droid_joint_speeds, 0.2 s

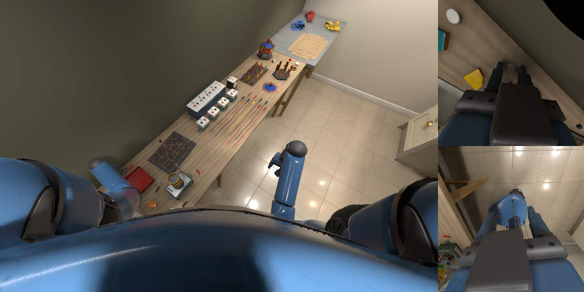R joints 14 -5 118 0 -113 11, 380 -292 168, 0 0 -100, -43 -90 0, 69. L joints 57 20 59 -6 -69 31, 332 650 22, 1 20 -98, 100 -5 0, 35. Torso joints 841. Base. Camera 96 4 909, 48 2 -87, 5 -100 0

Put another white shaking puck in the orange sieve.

[0.00, 0.00, 0.00, 0.00, 0.00, 0.00, 0.27, 0.00, 0.02, -0.09, 0.00, 0.06, 0.01, 1.00, 0.000, 0.000, 0.000, 0.00]
